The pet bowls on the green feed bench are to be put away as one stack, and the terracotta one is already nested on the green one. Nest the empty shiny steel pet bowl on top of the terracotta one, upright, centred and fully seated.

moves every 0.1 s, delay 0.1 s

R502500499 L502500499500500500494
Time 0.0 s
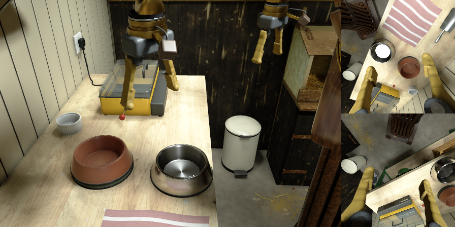C532 R573582461500600500425500433100e636493487 L489571376500600500425500434100e554473384

L505503501500501500500
L510510506500503501494
L518522514500506501500
L526532522499509502494
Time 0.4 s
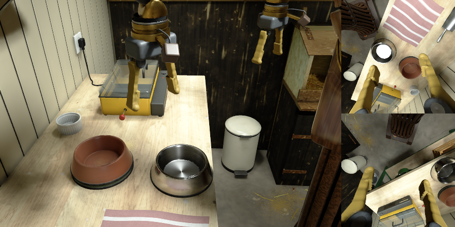C532 R573582461500600500425500433100e636493487 L491573377500600500424500435089e555473384

L533540528499513502500
L536544531499516502494
L537546531500518502500
L537546531500520503495
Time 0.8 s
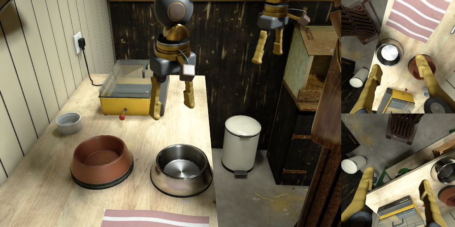C532 R573582461500600500425500433100e636493487 L501586387498600499415498447077e556474387

L537547531500521503500
L537547531499522503494
L536549529499521503500
L533552527499520503494
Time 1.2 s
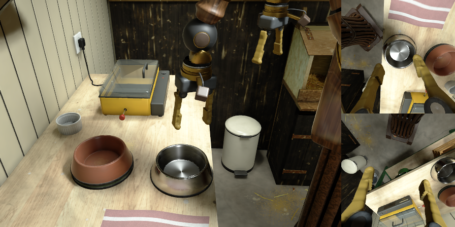C532 R573582461500600500425500433100e636493487 L514605400494600498404494472066e550479393

L529555523500518502500
L524558519500516502494
L517554514501513502500
L511545508501510501500
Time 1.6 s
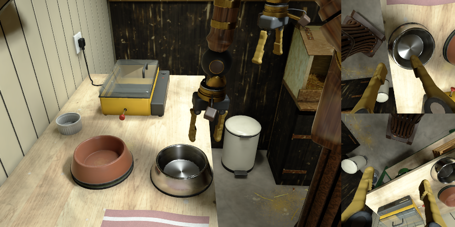C532 R573582461500600500425500433100e636493487 L522623408491600499401491492054e539493400

L506531503
L503516499
L501506498500501501500
L501501498
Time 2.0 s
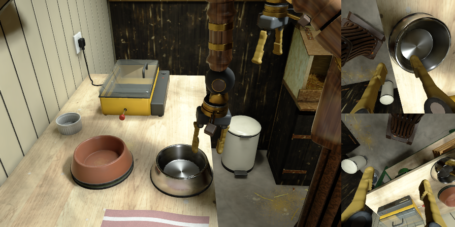C532 R573582461500600500425500433100e636493487 L523631409491600500400491497054e534500402

hold
hold
hold
hold
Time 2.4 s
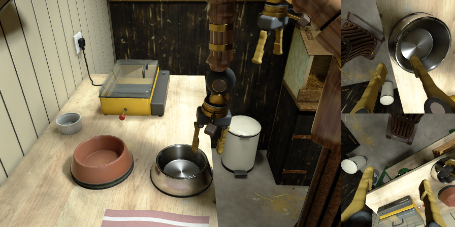C532 R573582461500600500425500433100e636493487 L523631409490600500401490497054e535500402

L501499496
hold
L501499496
hold
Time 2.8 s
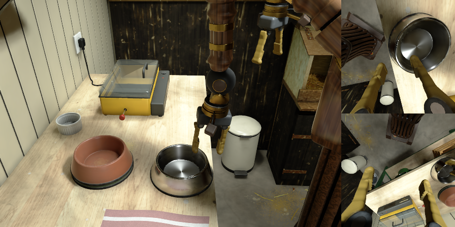C532 R573582461500600500425500433100e636493487 L523631408490600500401490497054e534500402

hold
L501500497
hold
L501501497
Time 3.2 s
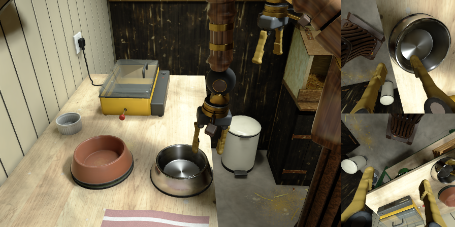C532 R573582461500600500425500433100e636493487 L523631408490600500401490497054e534500402

L501509497
L500519498
L500530498
L500537499e485542513
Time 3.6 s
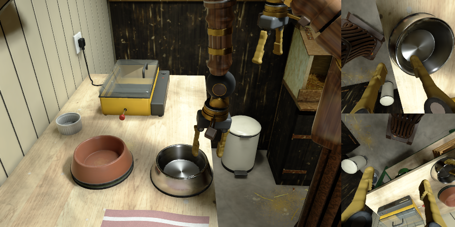C532 R573582461500600500425500433100e636493487 L523635408490600500401490497054e533503402

L501535498
L501529497
L501517497
L501508497
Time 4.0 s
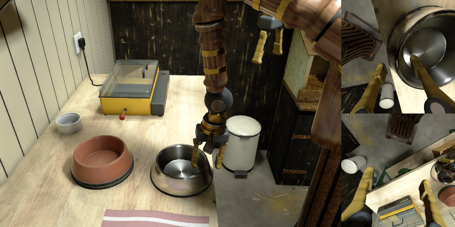C532 R573582461500600500425500433100e636493487 L523647408490600500401490497054e526516403

hold
L501501498500500500460
L501500498500500500460
L501500497500500500460
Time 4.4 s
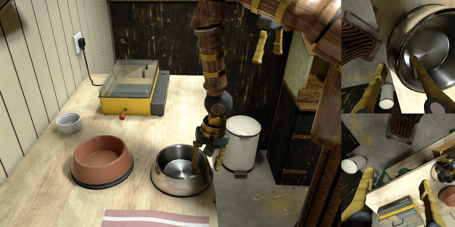C532 R573582461500600500425500433100e636493487 L523647408490600500401490497035e525517403

L501500497500500500465
hold
hold
hold
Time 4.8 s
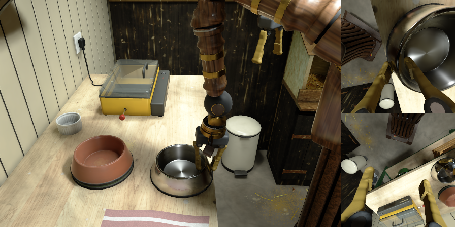C532 R573582461500600500425500433100e636493487 L523647408491600500400491497028e525517403

hold
L501492497
L501484497
L499471498
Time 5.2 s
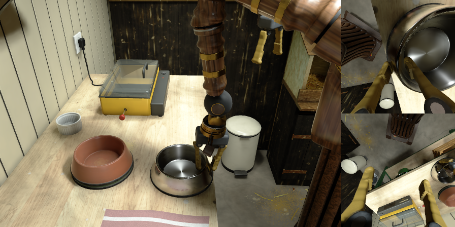C532 R573582461500600500425500433100e636493487 L523646408491600500400491497028e526515402

L498461498
L492454498
L487453499
L484460499
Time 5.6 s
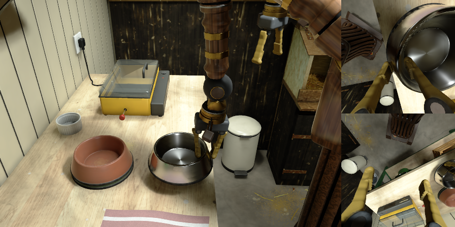C532 R573582461500600500425500433100e636493487 L521632409491600500400491497028e533501401

L486470499
L491482499
hold
hold
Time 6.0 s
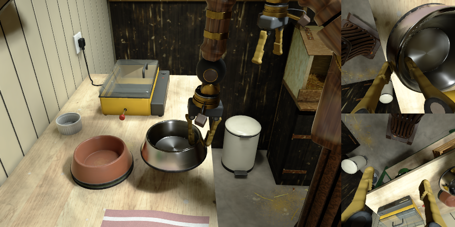C532 R573582461500600500425500433100e636493487 L517624409491600500400491497028e538494400

hold
hold
L490500499
L479500500500501501500
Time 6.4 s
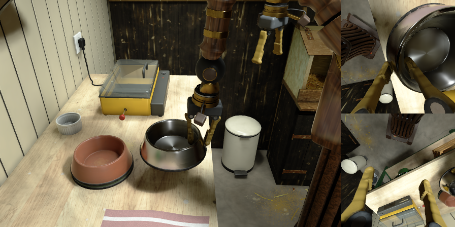C532 R573582461500600500425500433100e636493487 L517624409491600500400491497028e538494400

L462500501500502501500
L449499502500504501500
L438499503500505501500
L433498503500506501500
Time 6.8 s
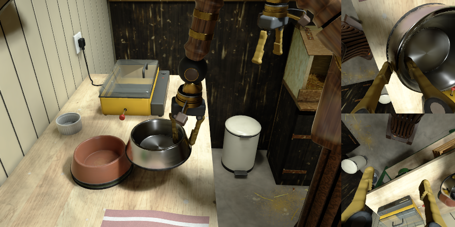C532 R573582461500600500425500433100e636493487 L504624410491600500400491500028e536496400

L431498503500506502500
L431499503500506502500e478541508
L432500503500505502500e477546507
L436501503500504502500e477550506
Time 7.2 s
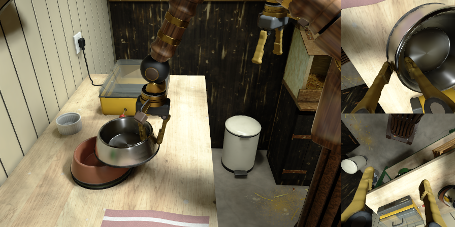C532 R573582461500600500425500433100e636493487 L478625412491600500401491508028e528506399

L448503502501503502500e478550505
L462505500501503502500e483545504
L479504499e487536504
hold
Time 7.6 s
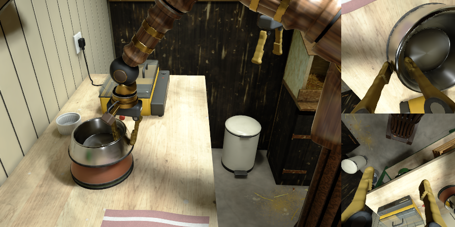C532 R573582461500600500425500433100e636493487 L464626413491600501401491511028e523514398

L499500499500500501500
L501499498
hold
hold
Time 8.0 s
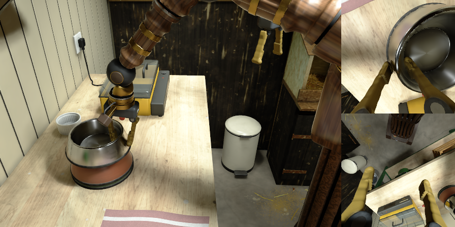C532 R573582461500600500425500433100e636493487 L462627413490600501401490512028e522516397

L502505498
L502512499
L502521499500500500500
L502525499
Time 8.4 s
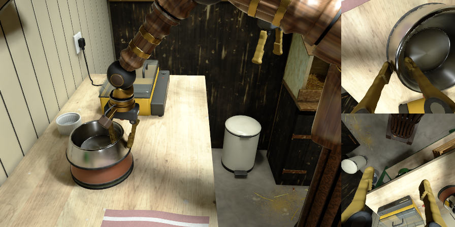C532 R573582461500600500425500433100e636493487 L462631413491600501401491512028e521519398

L502523498
L502518498501500500500
L502514498
L502510498
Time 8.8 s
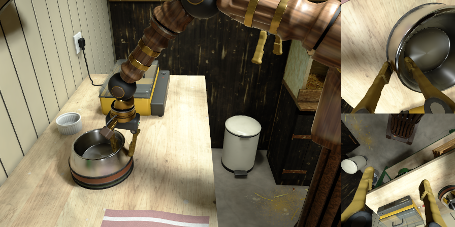C532 R573582461500600500425500433100e636493487 L462638413492600501401491512028e519526398

L502507497
hold
hold
hold
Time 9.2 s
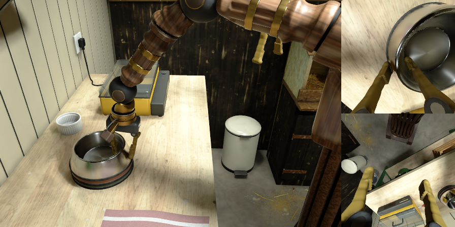C532 R573582460500600500425500433100e636493487 L462639413491600501401491512028e519527397

L502498498500499500500
L502495499500498500500
L502494500500497500500
L502494501500495501500
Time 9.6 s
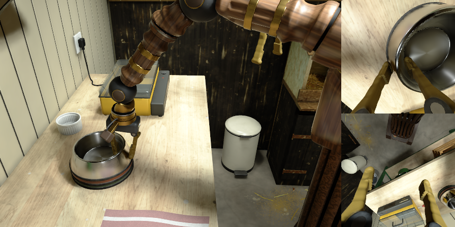C532 R573582461500600500425500433100e636493487 L462639413492600501401492511028e519526397

L502497500500496501500
L501501500500496501500
L501504499
L501504498
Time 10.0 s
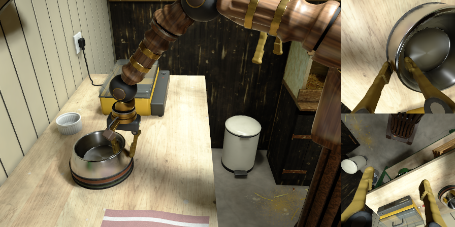C532 R573582460500600500425500433100e636493487 L463639414491600501401491507027e520526399

hold
hold
hold
L501500498500500500500
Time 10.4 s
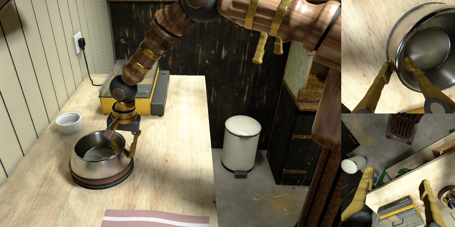C532 R573582460500600500425500433100e636493487 L463639414491600501401491507027e520527399

L501496497
L501495496500503500500
L501494494500506500500
L501495493500507501500
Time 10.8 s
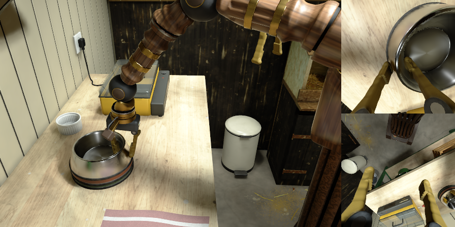C532 R573582461500600500425500433100e636493487 L462639414492600501401492508027e520526398

L501497493500507501500
L501501494500506501500
L501503495
L501505496
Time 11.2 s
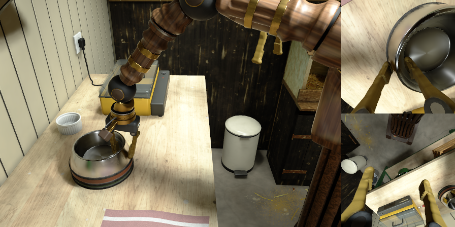C532 R573582461500600500425500433100e636493487 L462639412491600501402491517027e519525396

L501504497
hold
hold
hold
L501501498500500500527
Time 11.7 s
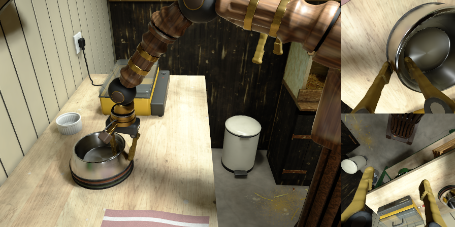C532 R573582461500600500425500433100e636493487 L462640412491600502402491517027e518526396

hold
hold
hold
L502496497500500500511
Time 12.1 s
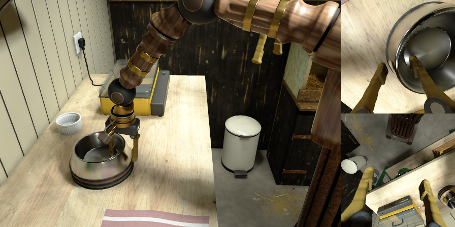C532 R573582461500600500425500433100e636493487 L462640412492600501402492517055e518527396

L502486497
L502473498500500500513
L505455497e510480507
L510442495500500501513e514467505
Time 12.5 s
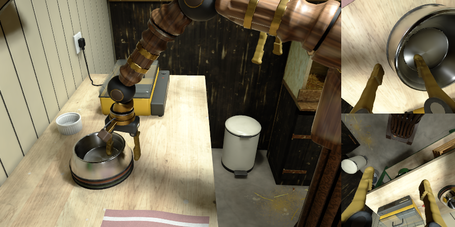C532 R573582461500600500425500433100e636493487 L462637412492600501402492517076e519524396

L522437489e520457504
L532441484500500500513e523454501
L536452482
L532465484
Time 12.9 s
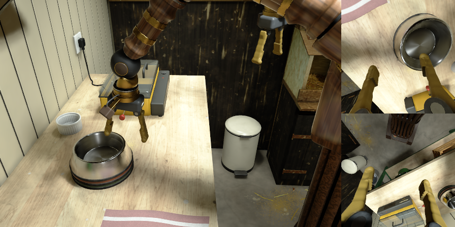C532 R573582461500600500425500433100e636493487 L469616409491600502402491518100e528501393

L522479489
hold
hold
hold
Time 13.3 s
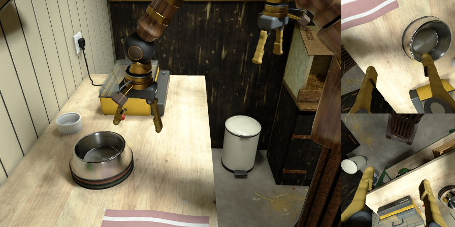C532 R573582461500600500425500433100e636493487 L476609407491600502402491518100e531495392

hold
hold
hold
hold
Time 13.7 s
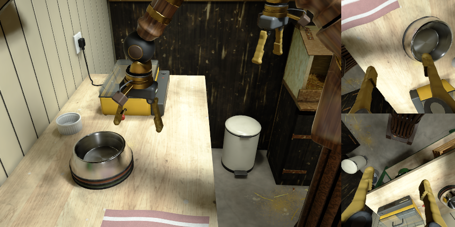C532 R573582461500600500425500433100e636493487 L476609407492600502402491518100e531495392

L501499499
hold
hold
hold
